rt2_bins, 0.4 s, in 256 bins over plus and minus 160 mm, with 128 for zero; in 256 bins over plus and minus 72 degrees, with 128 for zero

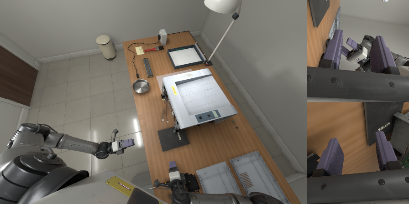R 162 -130 116, 52 20 -83, 64 55 54, 52. L 185 161 138, 63 -78 0, -1 0 100, 44. Base. Head 24 66. Camera 214 24 827, 37 17 -91, 41 -91 0

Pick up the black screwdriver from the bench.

0 68 126 108 100 153 119 114 128 128 128 128 128 128 135 128 128 128 128 128
